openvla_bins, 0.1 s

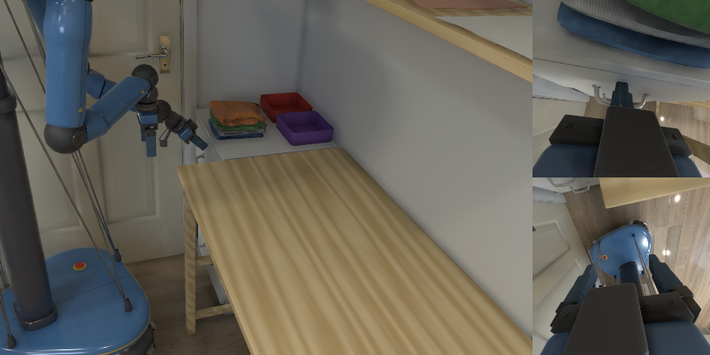R -368 -102 1617, -7 85 53, 35 51 -78, 94. L -242 -121 1970, 60 53 61, 35 51 -79, 0. Base. Camera 1665, 7 -85 -52

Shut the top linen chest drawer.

128 128 128 128 128 128 254 129 128 129 128 128 128 0 128 128 128
